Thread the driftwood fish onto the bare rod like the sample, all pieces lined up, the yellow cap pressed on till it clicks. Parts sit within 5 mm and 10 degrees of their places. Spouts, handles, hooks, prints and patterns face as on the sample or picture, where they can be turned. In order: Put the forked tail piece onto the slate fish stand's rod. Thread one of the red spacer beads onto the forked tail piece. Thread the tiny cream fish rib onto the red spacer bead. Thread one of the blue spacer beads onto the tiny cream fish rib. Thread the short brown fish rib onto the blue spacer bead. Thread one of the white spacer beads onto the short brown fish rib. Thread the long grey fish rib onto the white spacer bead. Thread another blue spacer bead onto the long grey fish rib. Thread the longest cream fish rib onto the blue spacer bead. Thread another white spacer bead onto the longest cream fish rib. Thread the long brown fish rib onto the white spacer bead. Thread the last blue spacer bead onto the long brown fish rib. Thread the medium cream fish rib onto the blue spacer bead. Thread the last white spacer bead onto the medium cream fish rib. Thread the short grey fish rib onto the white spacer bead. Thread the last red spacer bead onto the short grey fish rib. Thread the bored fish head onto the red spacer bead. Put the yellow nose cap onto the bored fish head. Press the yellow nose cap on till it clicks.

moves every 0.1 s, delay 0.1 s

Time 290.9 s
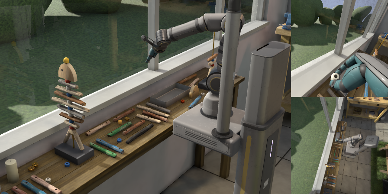C525 R509664719451585522542501591009t513522604i513551605m506537553e592604653

R536478554501515500500
R537478553501515500500
R538477552500514500500
R539477550500514500500
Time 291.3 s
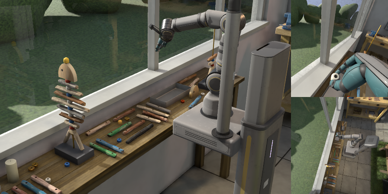C525 R522656738456585530557500582009t513522604i513551605m506537553e591604654

R541477549500514500500
R542477547500514499500
R543477546501514500500
R545476545501514500500
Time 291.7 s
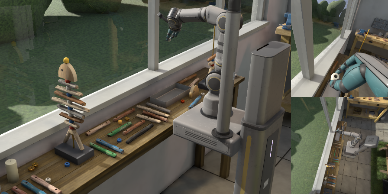C525 R536649753461585536569501572009t513522604i513551605m506537553e589604655

R546476544501513500500
R548476542500511499500
R548476541500508499500
R550477540500505500500
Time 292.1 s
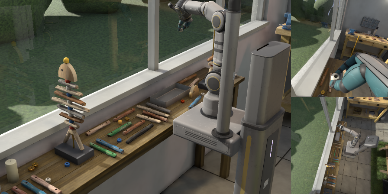C525 R555640770468585542580500560009t513522604i513551605m506537553e583604661

R550477540501503500500
R552478539
R553479539
R554482538
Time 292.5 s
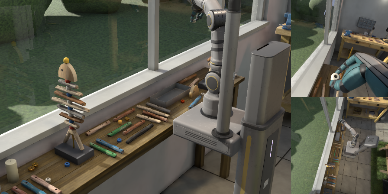C525 R571633782469585543581501558009t513522604i513551605m506537553e579605667

R554484537
R553487534
R550490530
R541494523
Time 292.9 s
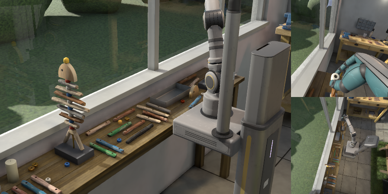C525 R591627794469585543581500558009t513522604i513551605m506537553e577609680

R531497516
R517499509
hold
R501500501
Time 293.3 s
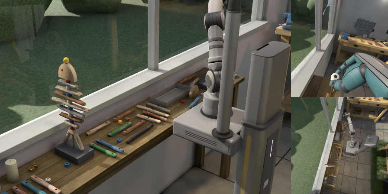C525 R601626800469585543581500558009t513522604i513551605m506537553e580613690

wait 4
R499500500
R498500499
hold
hold
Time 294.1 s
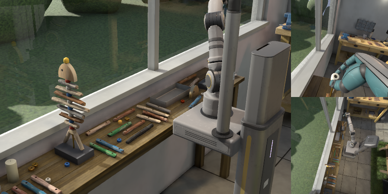C525 R601626799469585543581500558009t513522604i513551605m506537553e580613689

hold
R501501502
R502503503
R502504503
R501503502
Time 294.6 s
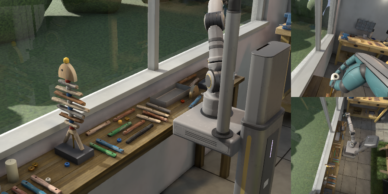C525 R601627800469585543581500558009t513522604i513551605m506537553e580613690

R500503501
R499503500
R499504500
R499504500
